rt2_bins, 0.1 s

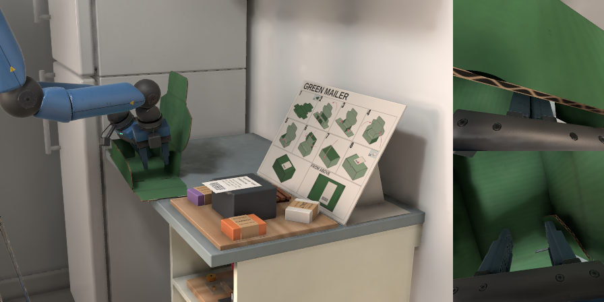R 550 -67 886, 19 32 -93, 98 -15 15, 49. L 569 93 861, 51 13 -85, -22 98 2, 6. Base. Camera 59 -1571 1350, 41 87 -27, 90 -43 0

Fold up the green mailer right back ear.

0 130 129 128 128 128 128 121 128 128 128 128 128 128 255 128 128 128
